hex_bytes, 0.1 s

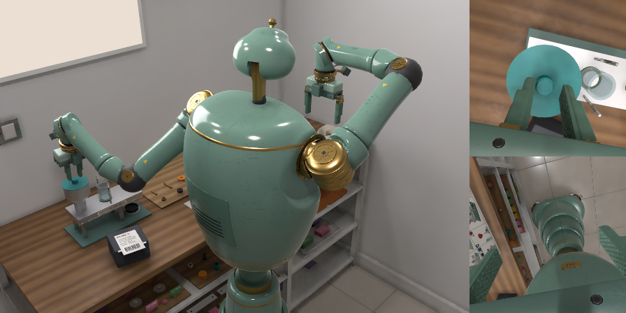R 269 636 1418, 0 100 0, 67 0 -74, 110. L -594 854 1436, -13 98 14, 74 0 67, 29. Base. Camera 1113, -1 48 87, 100 3 0

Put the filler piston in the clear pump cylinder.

80080080080080080000080A8B77D97F980482BBD2800800800
